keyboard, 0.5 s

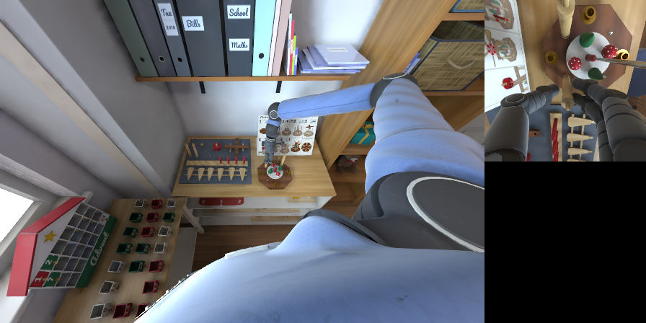R 167 856 664, 1 100 0, -6 0 -100, 20, tips 0 -22 177, 15 20 178, -15 21 178. Base. Head -23 53. Camera 979, 0 80 60, 100 0 0

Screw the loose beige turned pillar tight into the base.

> a2 s1 q52
